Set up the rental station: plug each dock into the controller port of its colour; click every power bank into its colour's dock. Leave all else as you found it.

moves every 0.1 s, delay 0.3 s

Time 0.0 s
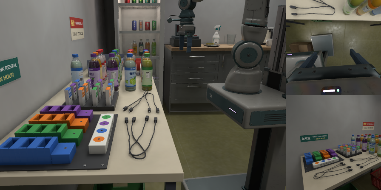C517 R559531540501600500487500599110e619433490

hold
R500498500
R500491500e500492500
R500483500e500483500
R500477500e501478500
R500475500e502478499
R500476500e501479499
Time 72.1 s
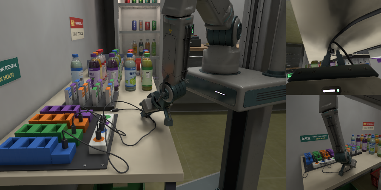C517 R504587461463564567413501451019e532463405

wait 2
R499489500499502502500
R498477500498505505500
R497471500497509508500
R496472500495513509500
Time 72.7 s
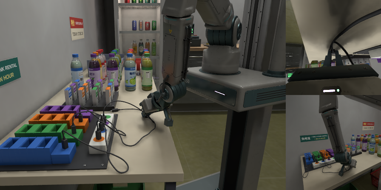C517 R505587461463564567413500451012e533462405

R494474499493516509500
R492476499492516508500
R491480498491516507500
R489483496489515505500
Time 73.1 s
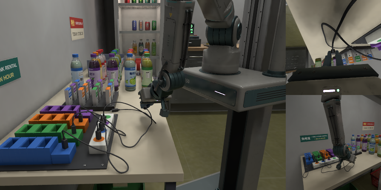C517 R503575461466564569407487466013e535449413

R487486495488514504500
R485489495487514504500
R484493495486513504500
R482495494485512503500
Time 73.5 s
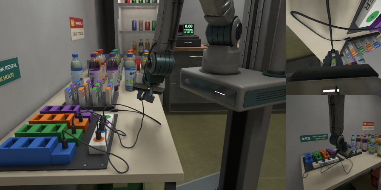C517 R499567460476572565404475491012e535438426

R481497493484511503500
R480498492483510503500
R480499492483509503500
R480500492483509504500
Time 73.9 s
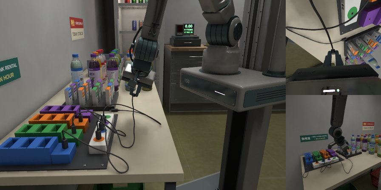C517 R492564458483583553406471516012e533433437

R480500493483509504500
R481500492482508504500
R482500493482507505500
R484501493483507505500
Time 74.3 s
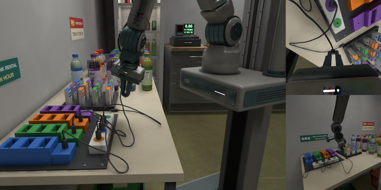C517 R483564454484593533411472537012e530430448

R485503493483507505500
R486504493482507506500
R488505494482506506500
R489505495482506507500
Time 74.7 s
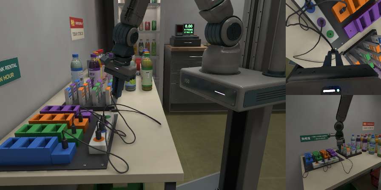C517 R475564451480597510418478553012e526429459

R489506495483506507500
R491508495483506507500
R492509495483507508500
R493509496483507509500
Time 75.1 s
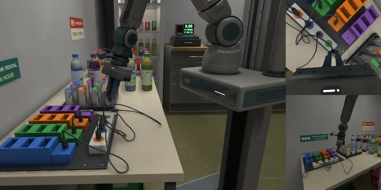C517 R470566448470594487426486566012e522431470

R495509496484506509500
R497508495485505508500
R503506490490503505500
R508504486
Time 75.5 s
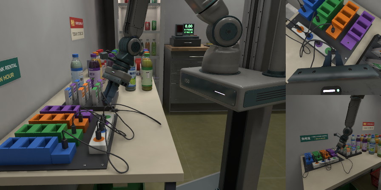C517 R467570446457584468434495575012e515438477

R507502489
R503501496500500500500
hold
hold
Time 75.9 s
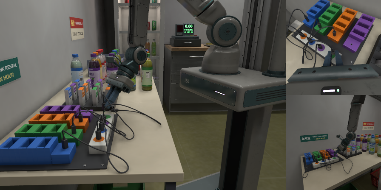C517 R468573442450577460437500578012e511441476

R500506500
R500512501
R500515501
R500514500
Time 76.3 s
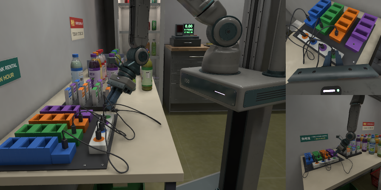C517 R468573441450577460437500578012e510442476

R501514500
R500517500
R499512500
R499510500
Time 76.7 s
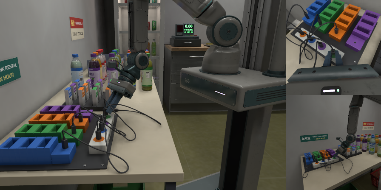C517 R469578441450576459437500578012e506447476

R499505500
R499500500
R499499500501501499500
hold
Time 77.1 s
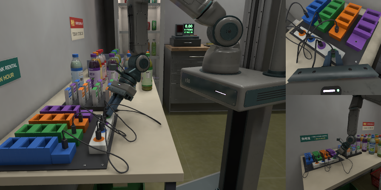C517 R469579441449576459437500578012e506448476

hold
R499499500500500500513
hold
hold
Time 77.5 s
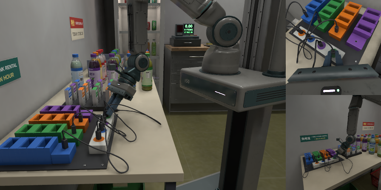C517 R469579441450577460438500578012e507447475

hold
R502498501
R506488504
R510479508501499500500
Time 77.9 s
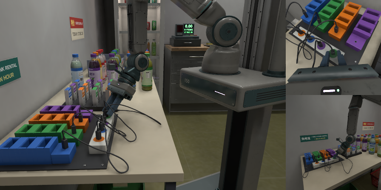C517 R468579442450577460438500578025e507447475

R510480509503494502500
R507487507506489503500
R503492505508486504500
R502494504509484504500
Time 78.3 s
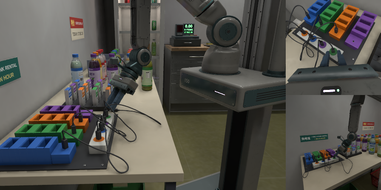C517 R472572444450577460435497576025e512440478

R501495505510484504500
R500495505510484505500
R501496505509484505500
R501496505509484504500
